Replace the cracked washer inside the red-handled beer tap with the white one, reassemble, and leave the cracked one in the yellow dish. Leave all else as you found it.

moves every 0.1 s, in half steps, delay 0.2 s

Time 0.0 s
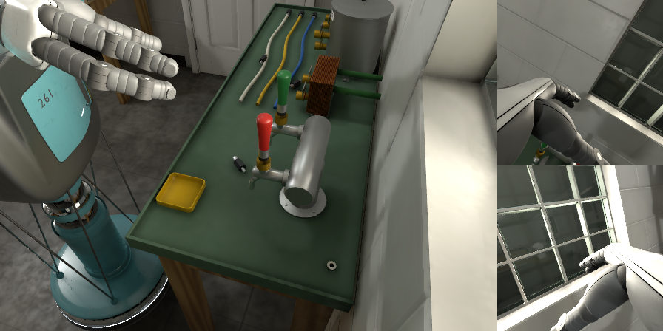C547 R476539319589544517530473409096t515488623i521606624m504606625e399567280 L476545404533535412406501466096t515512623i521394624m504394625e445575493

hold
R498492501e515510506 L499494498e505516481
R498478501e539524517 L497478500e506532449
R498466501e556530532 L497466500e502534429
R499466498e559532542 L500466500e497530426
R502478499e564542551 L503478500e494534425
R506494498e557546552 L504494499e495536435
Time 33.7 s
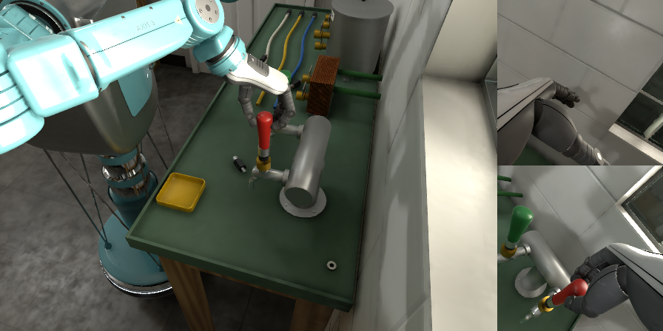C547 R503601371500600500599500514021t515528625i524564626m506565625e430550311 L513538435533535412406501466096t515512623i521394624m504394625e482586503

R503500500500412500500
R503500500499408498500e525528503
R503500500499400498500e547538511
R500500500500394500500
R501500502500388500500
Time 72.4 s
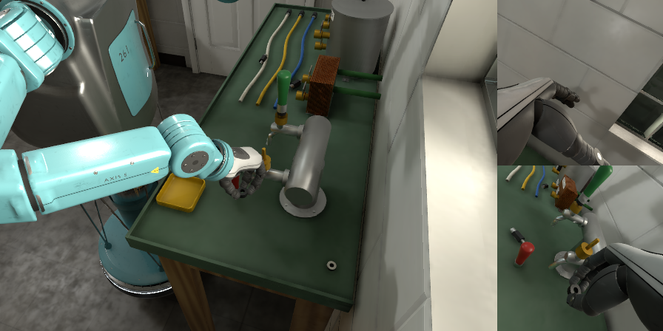C547 R492636354499600500586500551011t514533624i524559625m505560625e412569305 L513538435533535412406501465096t515512623i521394624m504394625e482586503

R500582497500568500500e537530509
R500590497500574500500e553538512
R503584500500568497500e563540519
R504576499499556496500
R503568498499538498500
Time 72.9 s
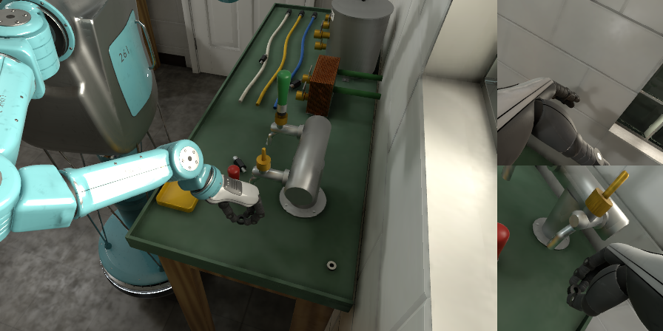C547 R491658354499600501600501491011t514533624i524559625m505560625e423576307 L513538435533535412406501465096t515512623i521394624m504394625e482586503

R500558497500524500500
R499542498500512500500t503514496i498493498
R500528500
R500516500
hold
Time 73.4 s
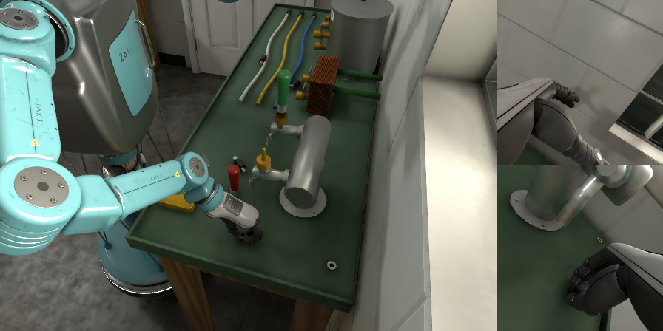C547 R491672353500600500596500471011t515533624i524559625m505560625e431584311 L513538435533535412406501465096t515512623i521394624m504394625e482586503

hold
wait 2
Rt500510497i499495498m500495498
Rt500502500i500499500m500499500
Rt500499500i500501500m500501500
Rt500499500i500502500m500501500
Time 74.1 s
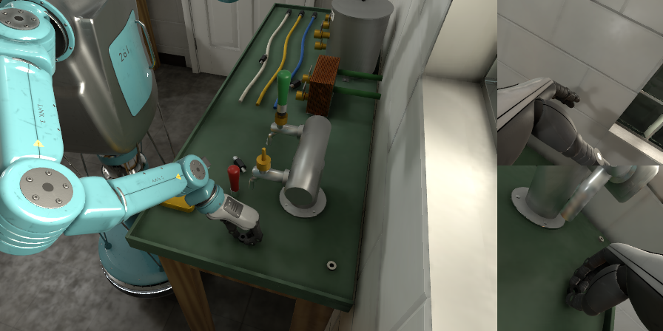C547 R491672353500600500596500471013t515532624i524560625m505561625e431584311 L513538435533535412406501465096t515512623i521394624m504394625e482586503

Rt500498500i500502500m500502500
Rt500498500i500503500m500502500
Rt500492500i500509500m500507500
Rt500487500i500514500m501512500
Rt500486500i500514500m501509500
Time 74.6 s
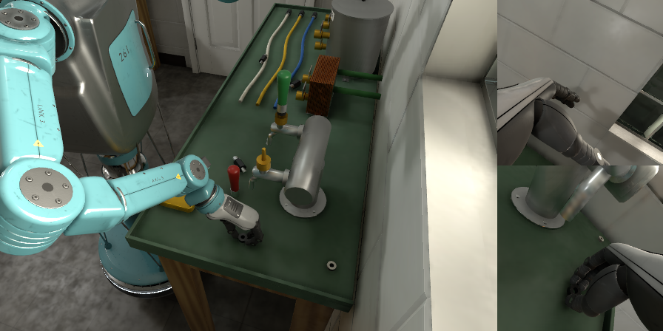C547 R491672353500600500596500471019t515529624i524564625m505564625e431584311 L513538435533535412406501465096t515512623i521394624m504394625e482586503

Rt501489500i500511499m501506500
Rt500497500
Rt500503500i500501500m501502500
Rt500503500
Rt500508499i500498500m500498499
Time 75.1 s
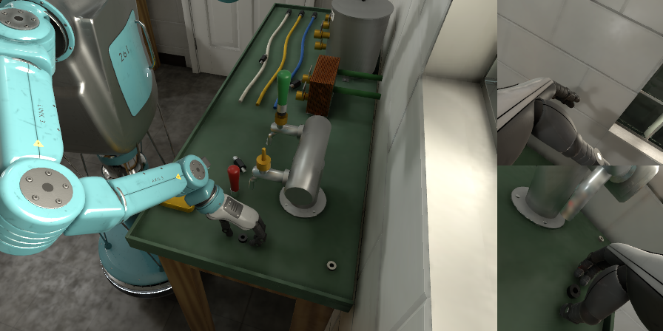C547 R491672353500600500596500471042t515518624i524578625m507574625e431584311 L513538435533535412406501465096t515512623i521394624m504394625e482586503

R503496500t501514498i500495500m500494499
R501486502t501517497i499493499m499491498
R500472500500504500500t501514497i499493499
R500454500500510500500t499491502i500499501m500504502
R500438500500518500500m500507502
R501424502498534501500e509476498
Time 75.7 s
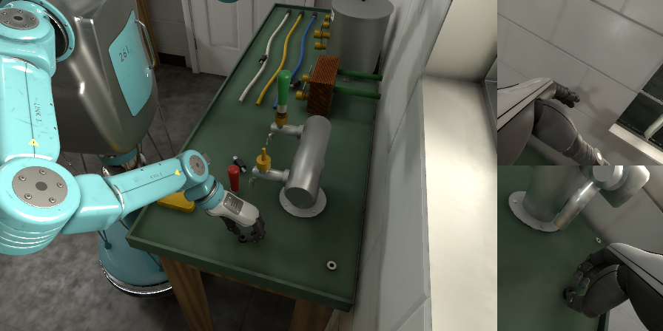C547 R491666353500600500595500468020t516534622i523571624m506567624e429582310 L513538435533535412406501465096t515512623i521394624m504394625e482586503

R504410502498550501500e524478504
R504402505500558500500e534480511
R502398506500562500500e544480516
R503396508498562501500e553476522
R507396509498562501500e562470530
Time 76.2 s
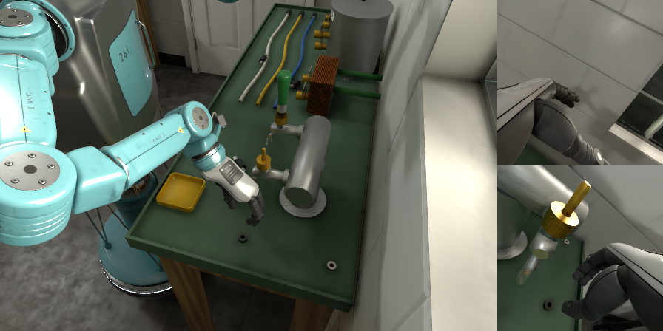C547 R492640354500600500567500426037t515521625i524573626m506573625e435576311 L513538435533535412406501465096t515512623i521394624m504394625e482586503

R511396514498564501500e568458538
R514398517500564500500e566436542
R516398523500564500500e564398554
R520404528500562503500e555382563 Le500500500
R527416537498558501500e549392574
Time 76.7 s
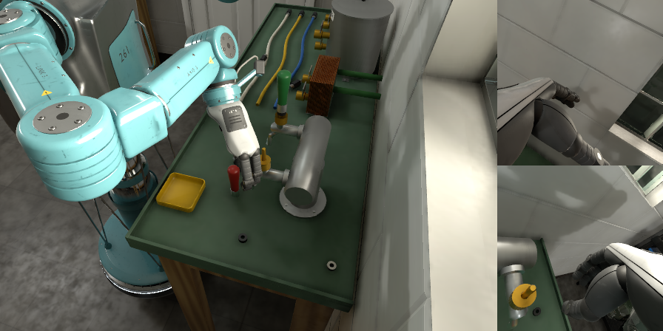C547 R494615358500600500521500402037t515521625i524573626m506573625e451561321 L513538435533535412406501465096t515512623i521394624m504394625e482586503

R532444544498554501500e545424576
R533486545500548500500e543448576
R527530540500540500500e538472567
R518572526500528500500e534498552
R510594513500518500500e531528532
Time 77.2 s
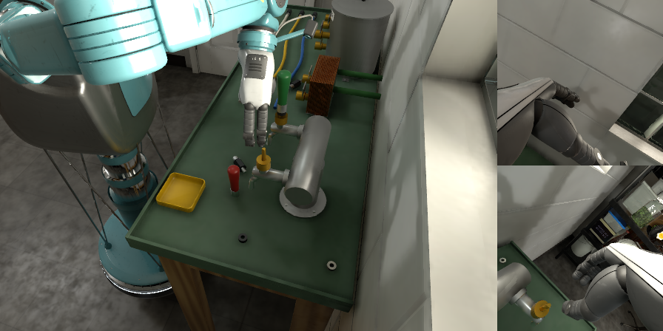C547 R502606369500600500474500404037t515521625i524573626m506573625e463542341 L513538435533535412406501465096t515512623i521394624m504394625e482586503

R504586505e522536515
R501566502502502499500
R500544500
R499530498
R500514500
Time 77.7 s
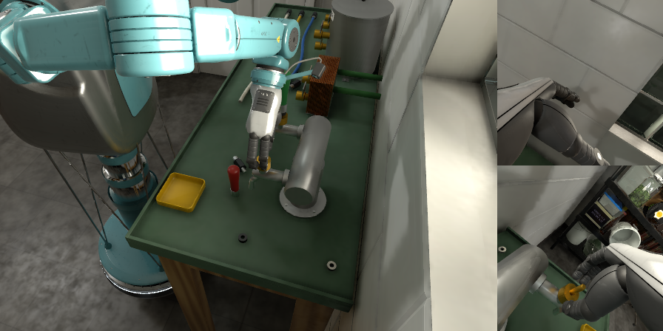C547 R503625370500600500465500406037t515521625i524573626m506573625e469549346 L513538435533535412406501465096t515512623i521394624m504394625e482586503

hold
hold
Rt500503500i500498500m500499500
R500500500500498500500t500508500i500492500m500493500
R500500500500496500500t500511500i500489500m500488500
R500500500500494500500t501507498i500496499m500497499
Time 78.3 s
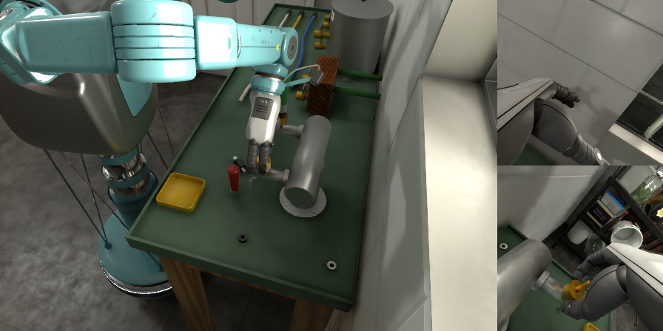C547 R503627370500600500467500406028t515525625i524568626m506569625e469550346 L513538435533535412406501465096t515512623i521394624m504394625e482586503

R500500500500490500500t501515496i499494498m500495498
R500500500500484500500t502524491i498490496m500492495
R500498497500472500500t502525491i498488496m500490496
R500498497500462500500i499487496m500489496
R500498497500452500500
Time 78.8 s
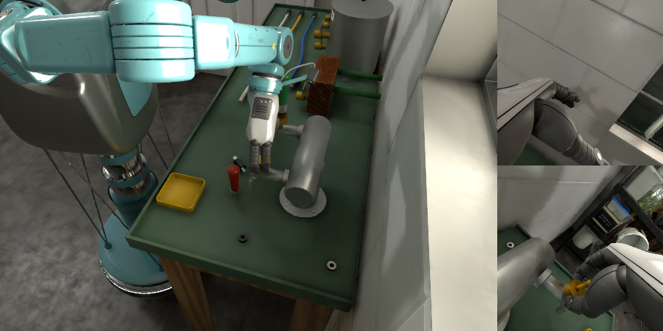C547 R503627371500600500480500402022t516529624i523566625m506566624e468549345 L513538435533535412406501465096t515512623i521394624m504394625e482586503

R500498497500442500500
R500498497500430500500m500491496e475486469
R502498499500418500500e466500451
R502498499500400500500e451516432
R502498499502388499500e429526411
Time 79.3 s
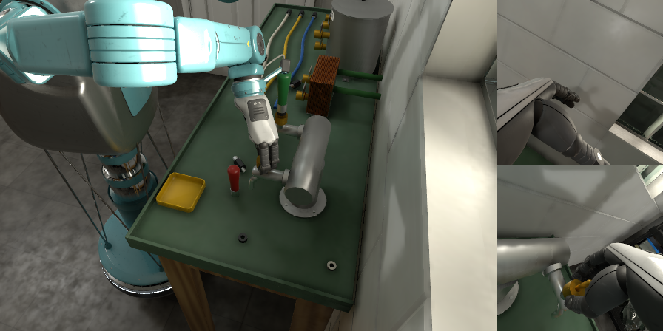C547 R503627371499600500537500407021t516529624i524566625m506565624e463548337 L513538435533535412406501466096t515512623i521394624m504394625e482586503

R502498499502382499500e411540404
R502498499500380497500
R502498499499384498500
R503498500500392500500
R503498500502406499500e444510471
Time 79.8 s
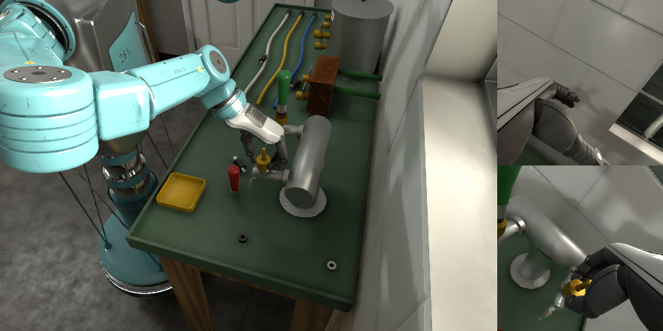C547 R503627370499600499599501487021t516529624i525566625m506565624e441556315 L513538435533535412406501466096t515512623i521394624m504394625e482586503

R501498502502420499500
R501498502502430499500
R501498502502434499500
R503498500500434500500e500514497
R501498502500432500500
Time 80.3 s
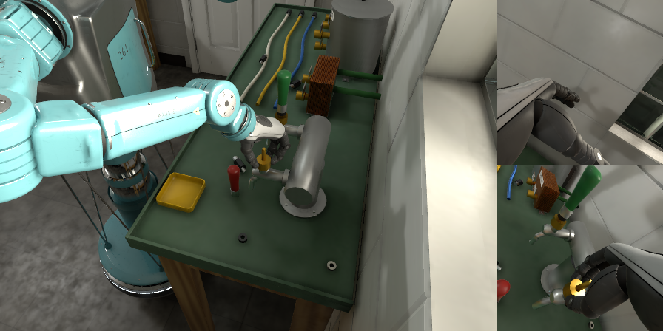C547 R503627370500600500582500557021t516529624i525565625m506565624e432557310 L513538435533535412406501465096t515512623i521394624m504394625e482586503

R501498502500430500500
R501498502500422500500
R500498503500410500500
R500498503500398500500
R500498503500388500500e581508551
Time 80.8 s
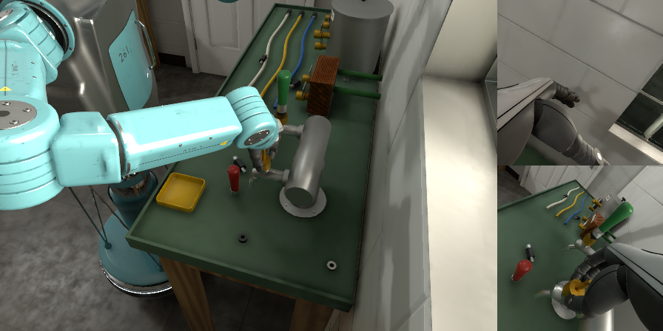C547 R503627370500600500526500597021t516529624i525566625m506565624e439562313 L513538435533535412406501465096t515512623i521394624m504394625e482586503

R500498503498382501500
R500498503498380501500e587504574
R497498502498378501500
R497498502498378501500e568494579
R498498501497382502500
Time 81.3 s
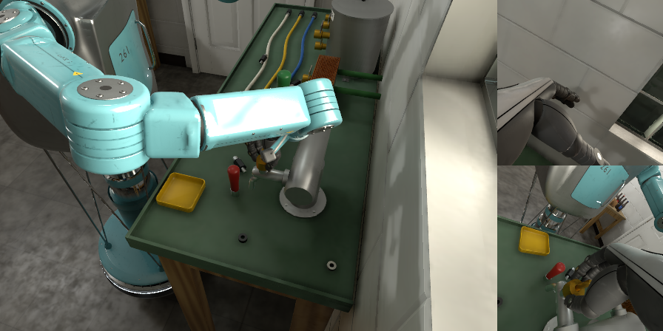C547 R504627370501600501428500569021t516530624i525566625m506565624e460564330 L513538435533535412406501465096t515512623i521394624m504394625e482586503

R498498501497394502500
R497498500497414502500
R497498500497452500500e515490522
R497498500497484500500
hold
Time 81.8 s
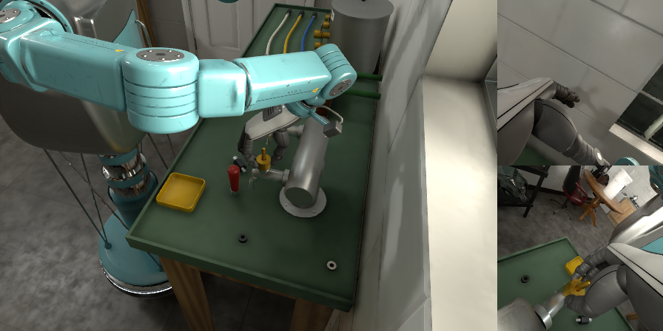C547 R504627370500600501400501494021t516530624i525566625m506565624e469563342 L513538435533535412406501465096t515512623i521394624m504394625e482586503

Rt500524491i497487496m499491497
Rt500516495i498491497m500494498
R497498500498502501500t500504499i500498499m500499499
R497498500498506501500t500499500i501501500m501501500
R497498500500516500500t500499500i500502500m500502500
R499498498500536500500t500499500i500502500m500502500
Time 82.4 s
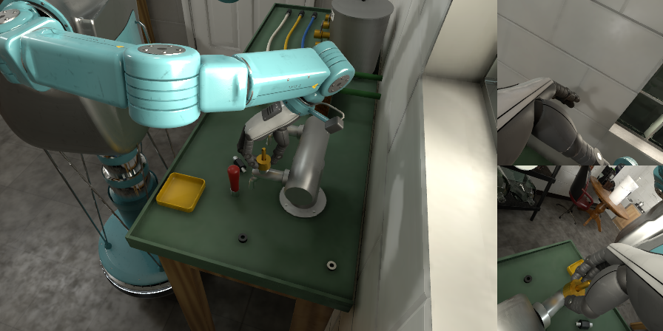C547 R504627370500600500400500495023t516528624i525566625m506566624e470562343 L513538435533535412406501465096t515512623i521394624m504394625e482586503

R500500500500572500500t500499500i500503500m500503500
R499502498500604500500m500502500e462504446
R499500498500616500500t501499499m500501500
R500498497500618500500m500499500
R500500500502620499500e423494423
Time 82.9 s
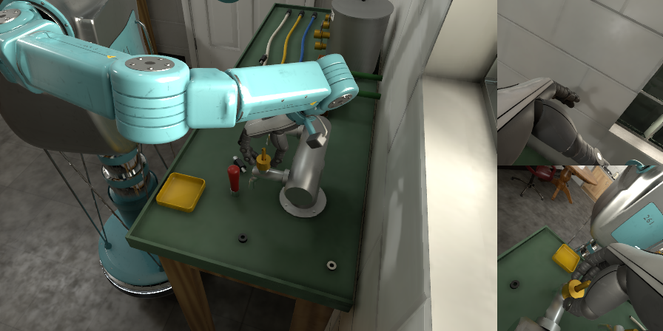C547 R503627370500600500415500553029t516525624i525570625m506569624e462564332 L513538435533535412406501466096t515512623i521394624m504394625e482586503

R500500500502620499500t500499500m500500501
R500500500502620499500t499499501i499500500m500501501
R500500500502614499500m500502501e416492446
R500498500502598499500t499499501
R498498501502584499500
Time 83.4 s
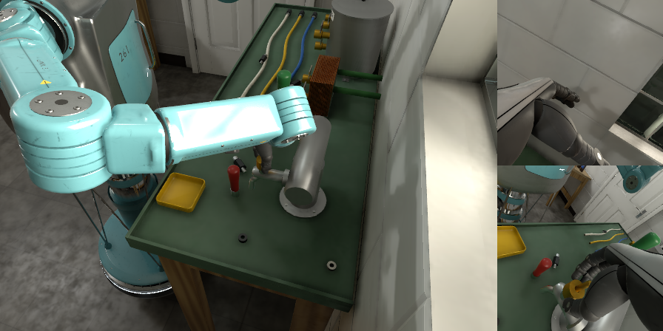C547 R503627370500600499510501600030t516524624i524570625m506569625e441562314 L513538435533535412406501466096t515512623i521394624m504394625e482586503

R498500501502576499500e464484483
R498500501500572500500
R498500501501570502500e481508492 Le500500500
R500502500501572502500e488530492 Le503502498
R502500499500578500500e500530497 Le502500496
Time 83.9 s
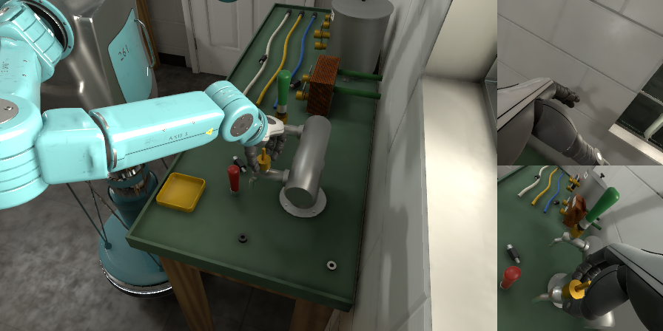C547 R503627370500600499575501566032t516523625i524570625m506570625e432560310 L513538435533535412406501466096t515512623i521394624m504394625e482586503

R503498500500586497500
R503498500500594497500
R503498500500604500500
R503500500500614500500e592490555
R503500500499620498500
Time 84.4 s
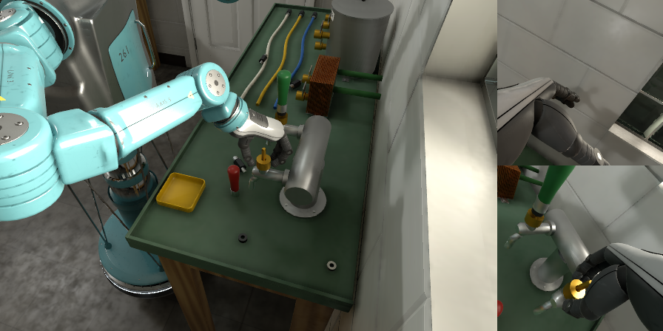C547 R503627370499600500600501494032t515523625i524570625m506570625e440564313 L513538435533535412406501465096t515512623i521394624m504394625e482586503

R500500500499620498500e595496575
R498502501498620501500e586494580
R500502500500620503500e573468582
R500500500500620503500e559446584
R500496500498612501500e543452573
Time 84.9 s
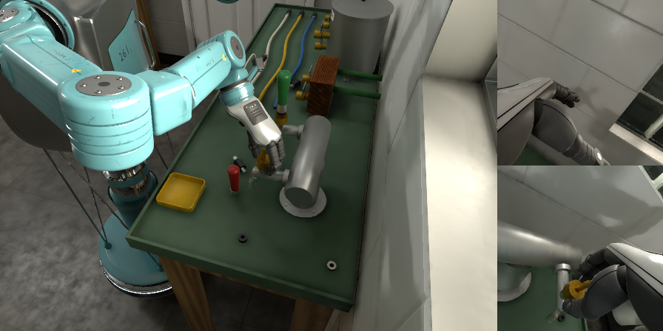C547 R503627370500600501530501405032t515523625i524570625m506570625e463561333 L513538435533535412406501465096t515512623i521394624m504394625e482586503

R501496502498582501500e525466551
R500500500498550501500e514482530
R500500500500522500500
R500500500500506500500
R500500500
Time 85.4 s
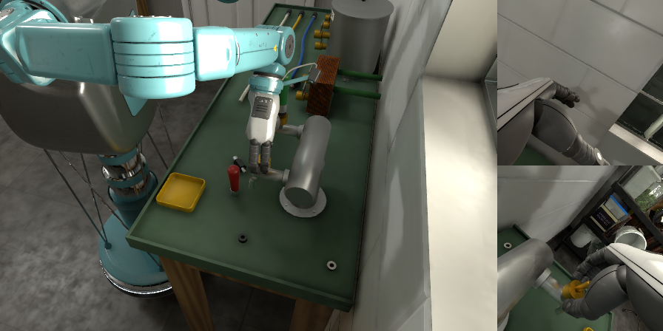C547 R503627370500600500466500406032t515523625i524570625m506570625e469553345 L513538435533535412406501465096t515512623i521394624m504394625e482586503

hold
Rt500504500i500498500m500496500
Rt500506500i500492500m500495500
R500500500500498500500i500496500m500495500
R500500500500496500500t500502500i500496500m500495500
R500500500500494500500t500504499i499499500m500498499
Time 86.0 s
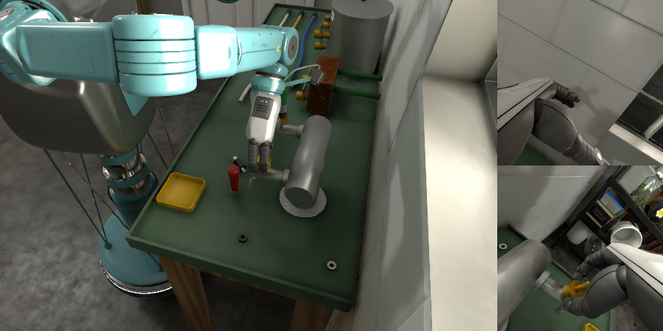C547 R503627370500600500466500406024t516527625i524566625m506566626e469553345 L513538435533535412406501465096t515512623i521394624m504394625e482586503

R500500500500484500500t500511497i499496499m500496498
R500500500500468500500t500514496i499494498m500495497
R500500500500432500500t500512497e481482477
R502500499502398499500t500512497m500494498
R500498497500384500500t500513497i499494499e454480442
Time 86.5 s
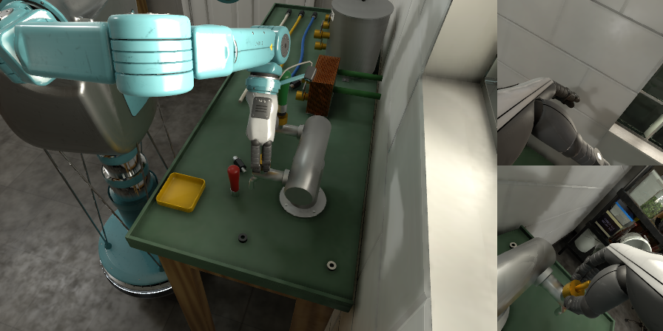C547 R503627370500600500494500400022t516528624i524565625m506565625e467551342 L513538435533535412406501466096t515512623i521394624m504394625e482586503

R500500500500382500500t501515496i499493498m500493498e442496426
R500500500500382500500t501517495e427518415
R500500500500382500500t501517495i499492498m499492498e411538404
R500500500500382500500m499492497
R500500500500386500500
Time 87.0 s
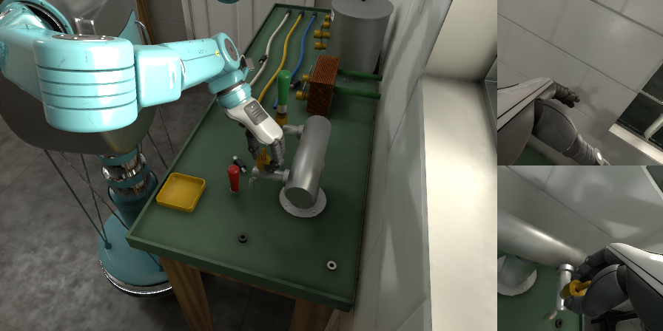C547 R503627370499600500586500449021t516528624i524565625m506565625e450553322 L513538435533535412406501466096t515512623i521394624m504394625e482586503

R500500500500398500500
R500500500501410502500
R500500500501418502500e467498488
R500500500502426499500
R500500500502430499500e493514495
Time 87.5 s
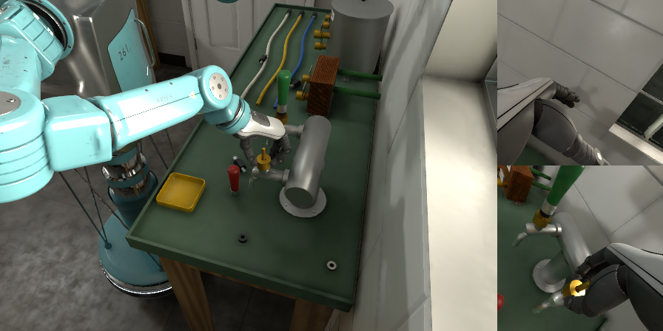C547 R503627370499600500593501537021t516529624i524565625m506565625e433557311 L513538435533535412406501466096t515512623i521394624m504394625e482586503

R500500500500432500500
R500500500500428500500
R500500500499424498500
R501500502500422500500
R501500502500412500500
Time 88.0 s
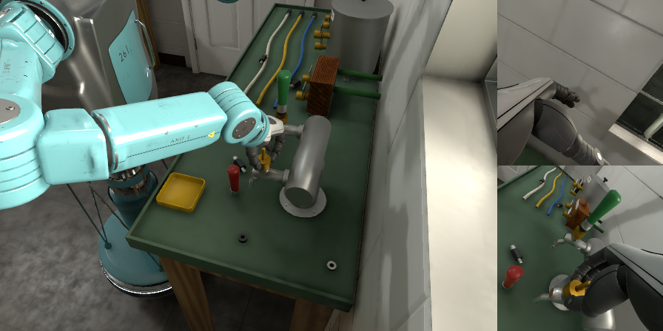C547 R503627370500600500545500590021t516529624i524565625m506565625e435560311 L513538435533535412406501465096t515512623i521394624m504394625e482586503

R500500500500396500500
R500500500500384500500e585508555
R501500502500380500500
R498500501499380498500e581498573
R498500501499380498500t499517495
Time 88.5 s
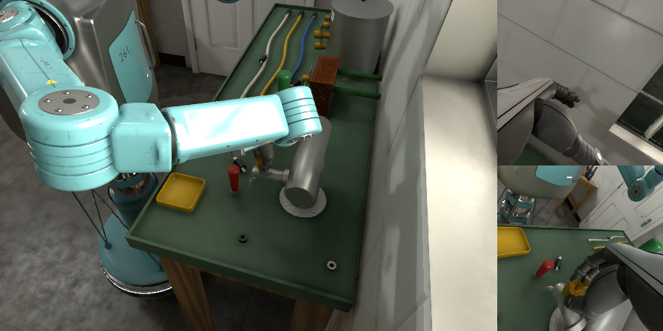C547 R503627370500600501449499586021t516529624i524565625m506564625e454564323 L513538435533535412406501465096t515512623i521394624m504394625e482586503

R500500500497380500500
R500500500497380500500e549494568
R498498501497402500500
R500498500497434500500
R500500500499464498500
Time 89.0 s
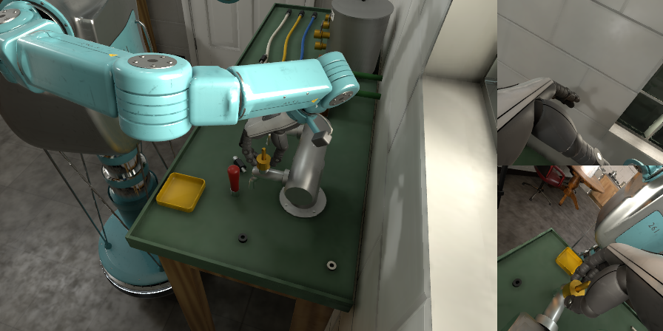C547 R503627370500600501400500509021t516528624i524565625m506564625e469563341 L513538435533535412406501465096t515512623i521394624m504394625e482586503

R500500500499486498500
hold
hold
R500500500499502498500t499512497i499494498m500495498
R500500500499506498500t500503499i500498499m500499499
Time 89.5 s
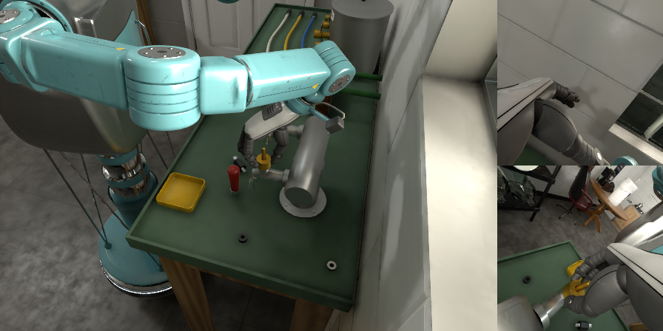C547 R503627370500600501400500493021t516529624i524565625m506564625e470563343 L513538435533535412406501465096t515512623i521394624m504394625e482586503

R500500500500514500500t500499500i500501500m500501500
R500500500500528500500t500499500i500501500m500501500
R500500500500564500500t500498500i500502500m500502500e480500472
R499500498500600500500t500498500i500503500m500502500
R499500498500616500500t501496500i500504500m500504500e453502435
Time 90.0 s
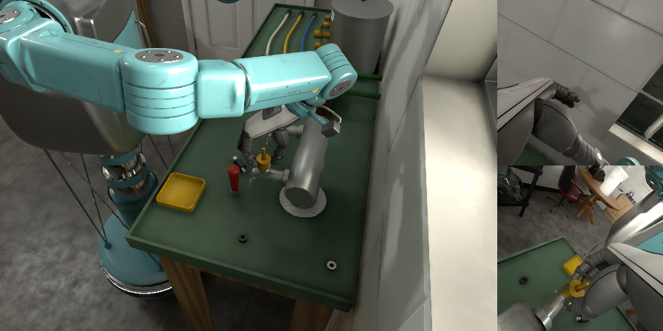C547 R503627371500600500402500520025t515526625i524567625m506566625e468564340 L513538435533535412406501465096t515512623i521394624m504394625e482586503

R499500498500620500500m500503500
R500498500500620500500t500498500e422494421
R500498500502618499500
R499500498502618499500i499500500e410492431
R499500498502616499500
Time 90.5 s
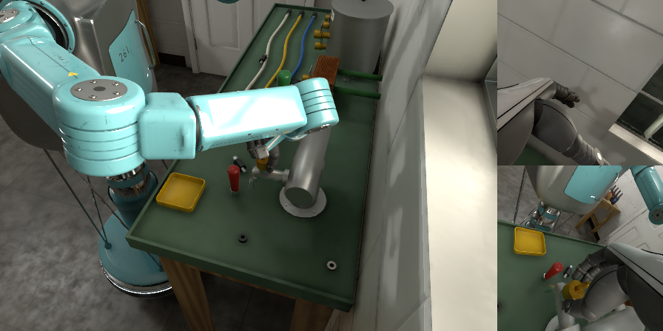C547 R504626370500600499472501596032t516523625i524571625m506570625e451563321 L513538435533535412406501466096t515512623i521394624m504394625e482586503

R500500500502602499500t499501500m501500500
R500500500502586499500e448482473
R498500501500578500500
R498498501500574500500
R498500501503572500500e477512490 Le500498500
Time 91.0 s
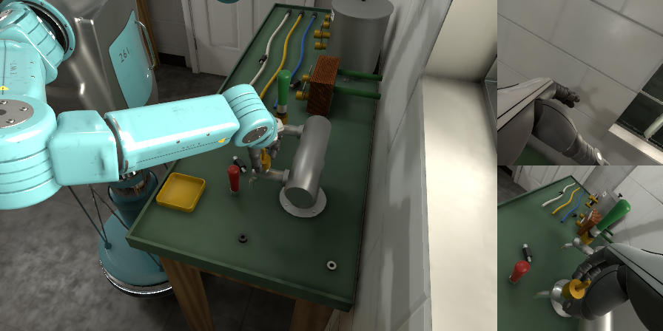C547 R503627370500600499564501577032t515523625i524571625m507570625e434559311 L513538435533535412406501466096t515512623i521394624m504394625e482586503

R498500501503570500500e485530491 Le500496500
R500502500500576500500e499532498
R502500499499584498500
R504498499499592498500
R503498500500602500500
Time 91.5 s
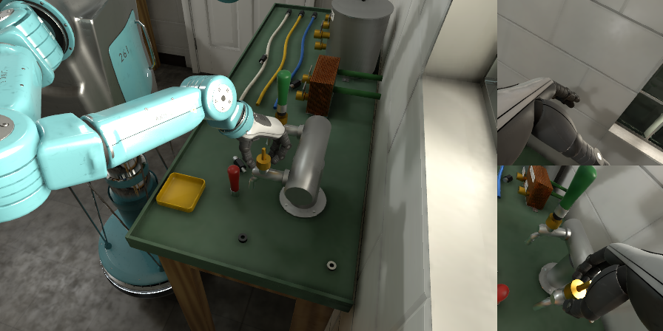C547 R503627370499600499599501516032t515523625i524571625m507570625e433564310 L513538435533535412406501465096t515512623i521394624m504394625e482586503

R503500500502614499500e587492548
R503500500499618498500
R503500500497620500500e599496577
R500500500498620501500e587496577
R498500501500620503500e576468586
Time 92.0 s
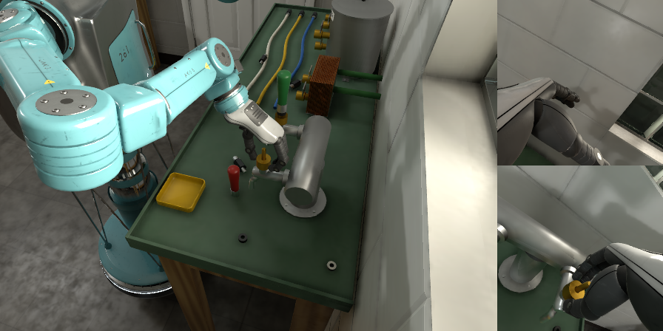C547 R504627370500600500563500422032t515523625i524571625m507570625e454563323 L513538435533535412406501465096t515512623i521394624m504394625e482586503

R498500501500620503500e560448582
R500498500497616500500e545446576
R500498500497590500500e529466556
R503498500500556500500e515480532
R500500500500526500500
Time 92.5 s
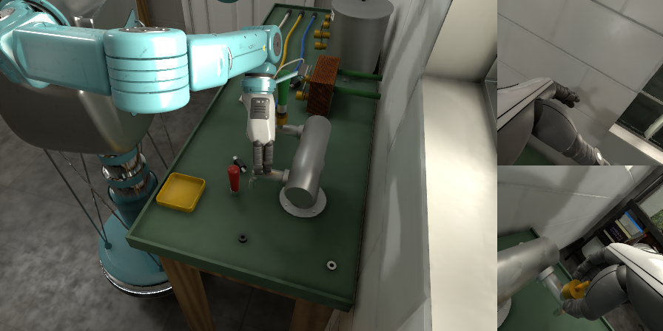C547 R503626370500600500477500403032t515523625i524571625m507570625e468554343 L513538435533535412406501465096t515512623i521394624m504394625e482586503

R499500498500508500500
R500498500
hold
Rt500503500i500498500m500498500
Rt500505500i500495500m500495500
